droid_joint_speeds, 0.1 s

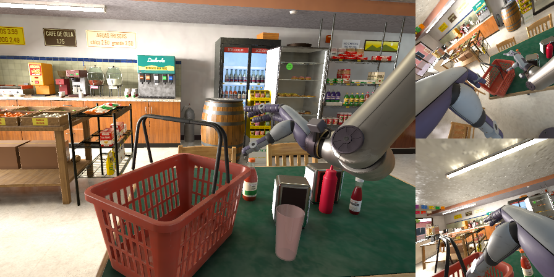R joints -25 36 123 18 -73 20, 615 -62 1045, 78 52 -34, 61 -52 60, 106, tips 16 -12 136, 28 115 137, 6 116 138, -18 116 134. L joints -67 -1 90 -42 92 59, 303 104 1281, 0 0 -100, -100 0 0, 106, tips 17 12 136, 28 -115 137, 6 -116 138, -18 -116 134. Camera 146 320 1165, 84 -48 -24, -49 -87 2

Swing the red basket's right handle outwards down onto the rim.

[-0.07, 0.24, -0.12, 0.17, -0.30, 0.01, 0.00, 0.000, 0.000, 0.000, 0.000, 0.000, 0.000, 0.000, 0.000, 0.000, 0.000, 0.000, 0.000, 0.01, 0.00, 0.00, 0.00, -0.01, -0.01, 0.00, 0.000, 0.000, 0.000, 0.000, 0.000, 0.000, 0.000, 0.000, 0.000, 0.000, 0.000, 0.000]
